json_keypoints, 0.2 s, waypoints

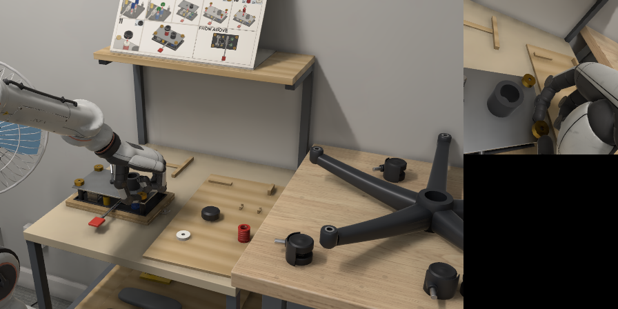R 522 -53 57, 4 -1 -100, 86 -51 4, 4, tips 13 48 154, 35 82 157, 9 63 103, -14 59 91, -31 57 82. Base. Camera -494 -786 785, 81 39 -44, 43 -90 1
{"arm": {"points": [517.2, -51.0, 176.5, 511.6, -46.7, 56.1, 531.8, -58.9, 57.0], "thumb": [12.9, 47.8, 154.3], "index": [35.0, 82.2, 156.7], "middle": [9.1, 63.2, 102.5], "ring": [-13.6, 58.5, 91.0], "little": [-30.6, 57.4, 82.0]}, "base": [0.0, 0.0, 0.000]}

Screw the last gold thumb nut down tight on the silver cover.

{"arm": {"points": [517.2, -50.9, 176.4, 513.1, -47.5, 56.1, 530.2, -57.8, 56.9], "thumb": [22.9, 49.8, 152.3], "index": [29.0, 80.2, 154.7], "middle": [9.0, 63.2, 102.6], "ring": [-13.7, 58.5, 91.2], "little": [-30.4, 57.4, 82.0]}, "base": [0.0, -0.1, 0.000]}
